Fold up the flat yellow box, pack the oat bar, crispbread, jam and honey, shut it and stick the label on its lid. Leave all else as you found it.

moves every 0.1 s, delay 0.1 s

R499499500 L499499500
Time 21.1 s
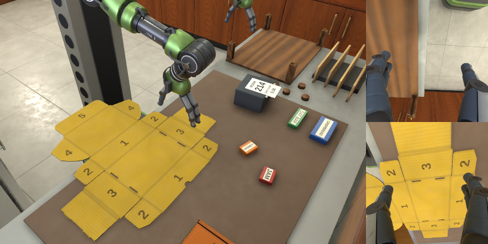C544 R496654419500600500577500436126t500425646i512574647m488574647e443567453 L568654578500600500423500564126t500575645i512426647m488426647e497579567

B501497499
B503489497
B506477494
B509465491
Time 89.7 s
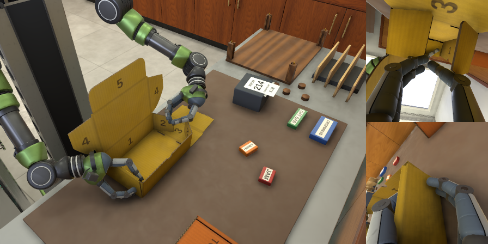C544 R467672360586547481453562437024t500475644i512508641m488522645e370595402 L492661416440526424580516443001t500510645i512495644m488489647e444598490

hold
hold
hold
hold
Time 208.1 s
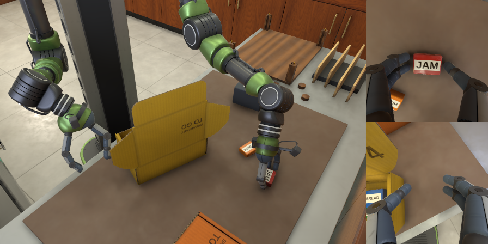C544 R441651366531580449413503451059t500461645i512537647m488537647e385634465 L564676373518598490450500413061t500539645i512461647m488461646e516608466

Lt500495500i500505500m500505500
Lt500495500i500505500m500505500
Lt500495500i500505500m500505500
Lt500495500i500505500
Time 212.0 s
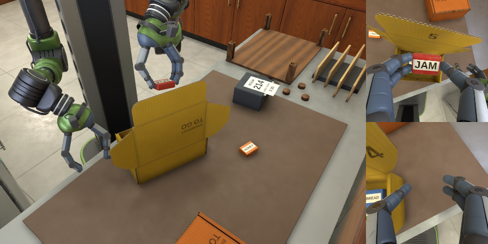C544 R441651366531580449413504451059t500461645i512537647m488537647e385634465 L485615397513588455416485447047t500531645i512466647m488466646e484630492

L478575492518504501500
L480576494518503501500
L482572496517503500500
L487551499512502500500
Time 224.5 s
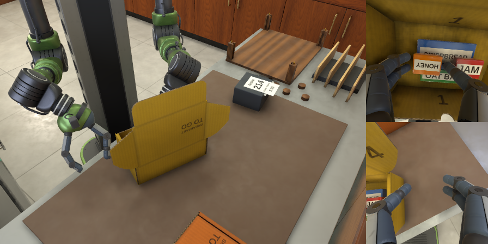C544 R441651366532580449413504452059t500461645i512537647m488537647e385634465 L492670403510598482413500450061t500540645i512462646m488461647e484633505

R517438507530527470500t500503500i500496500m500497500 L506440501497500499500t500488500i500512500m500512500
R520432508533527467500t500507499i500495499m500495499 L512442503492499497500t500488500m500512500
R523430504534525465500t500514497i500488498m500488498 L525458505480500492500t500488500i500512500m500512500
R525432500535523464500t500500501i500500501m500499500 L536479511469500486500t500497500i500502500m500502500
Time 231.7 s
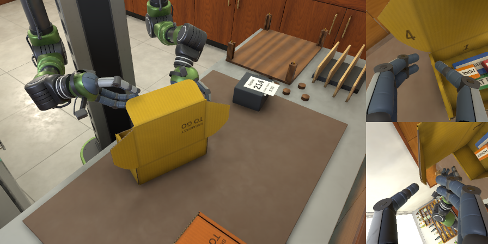C544 R466613391596528501473590533033t500475645i512524647m488525646e382633476 L514646411537551422412546488032t500525646i512476647m488476647e476633533

R462497488449508515500 L513489495496536456500t500501500
R466500483444508516500 L514489495497536456500
R472501481443507518500 L513489496498536457500
R478501481443505520500 L513488497498536457500
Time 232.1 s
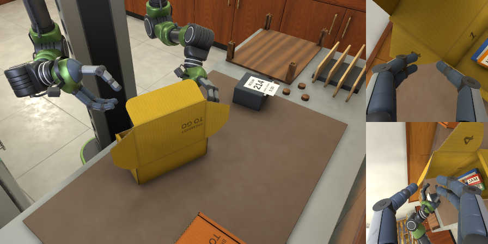C544 R454613385589537471457588480034t500474645i512525647m488525646e383633479 L518642408522532408446583516034t500526646i512475647m488475647e476633530

R484502482443504522500 L513488497499536457500
R489502482443503523500 L513487497499537456500
R494502483443502523500 L513487497500537456500
R498501483443500524500 L512486497501538455500
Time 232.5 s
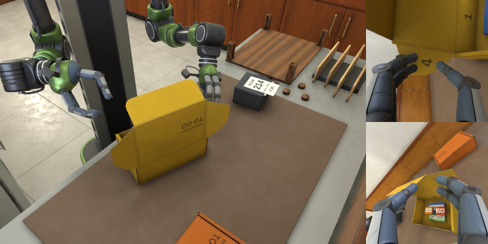C544 R450614378578530445438546437034t500474645i512525647m488525646e384633478 L522638407496526404501597526034t500526646i512475647m488475647e478634524

R501501484444498524500 L513485496502539455500
R503502485444496525500 L514484495503540454500
R504503486444493525500 L514484495504540454500
R504503488445491525500 L514484496505540453500
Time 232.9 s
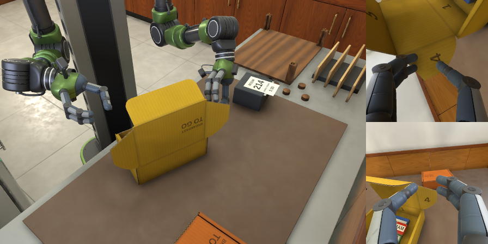C544 R451614372574511434436481425034t500474645i512525647m488525646e384633476 L526633405469538413559580514034t500526646i512475647m488475647e485634514

R504504489445488524500 L513484496505541454500
R503503490446486524500 L511484496506542454500
R502503489446484525500 L509485496507542454500
R501502490447482526500 L508484495507542454500
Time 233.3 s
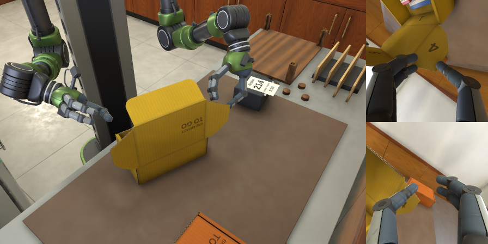C544 R452615368583493445459424449034t500474645i512525647m488525646e385634470 L530629404459563434590539481034t500526646i512475647m488475647e493632504

R500502490448480526500 L507483494507542455500
R499501490449479527500 L506485495506535463500
R499501491451478528500 L504490497504522476500
R500500491452477530500
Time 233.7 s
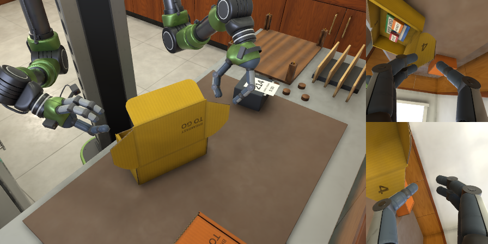C544 R452616365595495470494400497034t500474645i512525647m488525646e386634460 L532625403469584455584502446034t500526646i512475647m488475647e497629496

R501500492453476531500
R502501492454475532500
R503502493455474532500
R503504494456472533500
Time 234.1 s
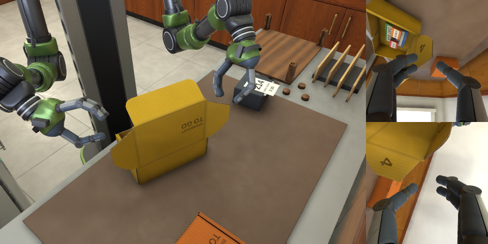C544 R453617362598521495520416551034t500474645i512525647m488525646e388632449 L533625403471585456583500444034t500526646i512475647m488475647e497629495

R504505495457471534500
R504507496459470534500
R504509497460469534500
R504511498461467535500
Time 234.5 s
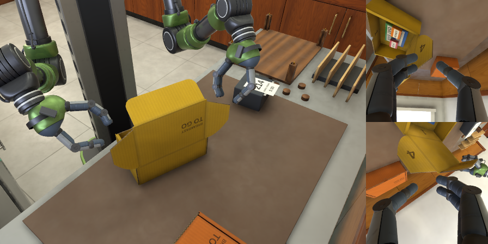C544 R454620361582557507520460589034t500474645i512525647m488525646e392631441 L533625403471585456583500444034t500526646i512475647m488475647e497629495

R503512498463466535500
R502510497470472530500
R501506498481482519500
hold
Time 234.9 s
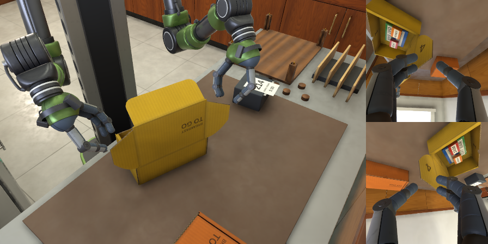C544 R455624360554584504495498600034t500474645i512525647m488525646e397629438 L533625403471585456583500444034t500526646i512475647m488475647e497629495

hold
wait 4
R500500502
L499499502
hold
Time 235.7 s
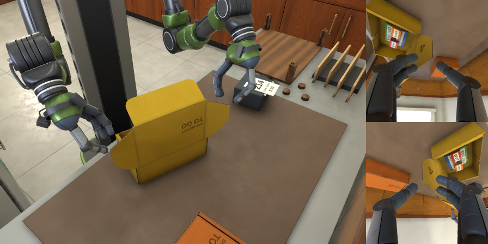C544 R455625360553585504493500600034t500474645i512525647m488525646e397630439 L533625403470585456583500444034t500526646i512475647m488475647e497629495

hold
hold
hold
R502504502499496499500 L500502499499507500500t500502500i500498500m500498500
R505510503497492498500 L499506498498513499500t500501500i500501500m500500499
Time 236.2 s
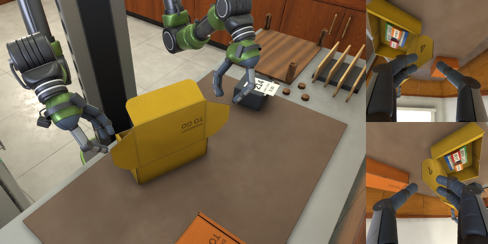C544 R455625360553585504493500600034t500474645i512525647m488525646e397630439 L533625403470585456583500444034t500526646i512475647m488475647e497629495

R510517503497491498500 L498512496498516499500i500501500
R513521503 L495517494498515498500t500499500i500501500m500501500
R515523504 L491524490499511499500
R514523503 L488528488
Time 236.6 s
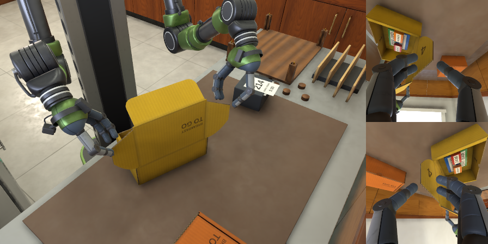C544 R458630361554584506485503599034t500474645i512525647m488525646e396631442 L532629401464584460572498431035t500527646i512475647m488475646e498629496

R510516502 L490522491
R505509502500500500500
hold
Rt500503500i500496500m500496500 L499500500t500495500i500504500m500504500
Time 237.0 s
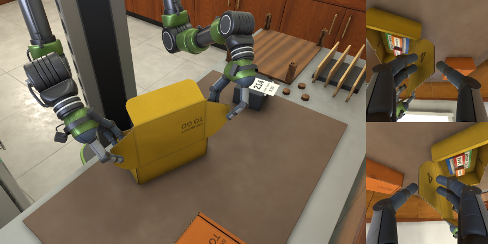C544 R461636361554584506484503599034t500474645i512525647m488525646e396631443 L529635398463584461570497428034t500526646i512475647m488475647e496630497

Rt500504500i500495500m500495500 Li500505500m500505500
Ri500495500 Lt500494500i500505500m500505500
Rt500504500i500495500m500495500 Lt500494500i500505500m500505500
Rt500504500i500495500m500495500 Lt500494500i500505500m500505500
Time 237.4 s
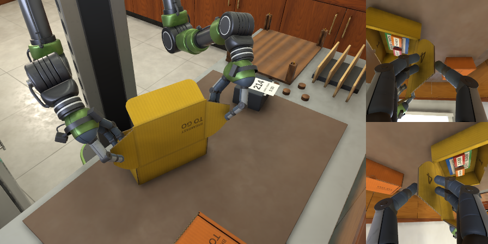C544 R461636361554584506484503599026t500478645i512520647m488521646e396631443 L529636398463584461570497428024t500521646i512480647m488479647e496630497

Rt500504500i500495500m500495500 Lt500494500i500505500m500505500
Rt500504500i500495500m500495500 Lt500494500i500505500m500505500
Rt500504500i500495500m500495500 Lt500494500i500505500m500506500
Rt500504500i500495500m500495500 Lt500494500i500505500m500506500
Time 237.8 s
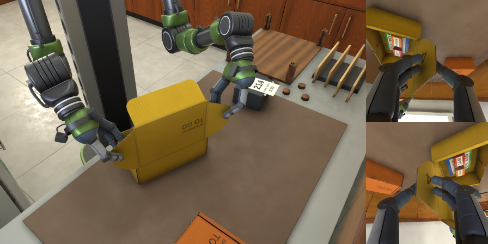C544 R461636361554584506484503599016t500482645i512515647m488515647e396631443 L529636398463584461570497428012t500514646i512485647m488484647e496630497

Rt500504500i500495500m500495500 Lt500499500i500505500m500501500
Rt500504500i500495500m500495500 Li500505500m500500499
Rt500499500i500495500m500499500 Li500505500
Ri500494500 Li500505500
